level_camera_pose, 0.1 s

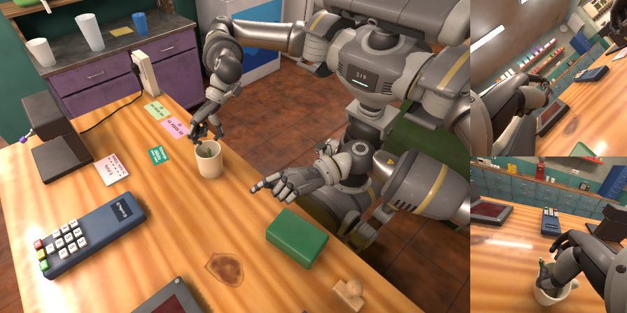R -100 497 526, 14 89 -43, -95 -1 -33, 20, tips 14 17 91, 14 62 92, 5 37 62, -8 34 55, -18 33 50. L 56 492 335, -61 77 -20, 72 64 25, 0, tips 27 -66 79, 25 -92 102, 4 -34 54, -8 -32 50, -18 -32 46. Camera 1545, -4 72 69, 100 5 0
R475624382514589457405499467020t500500500i500500500m500500500r500500500l500500500 L514623334439577480572564525000t500500500i500500500m500500500r500500500l500500500

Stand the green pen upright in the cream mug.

R481614383514589457406499467021l499500499
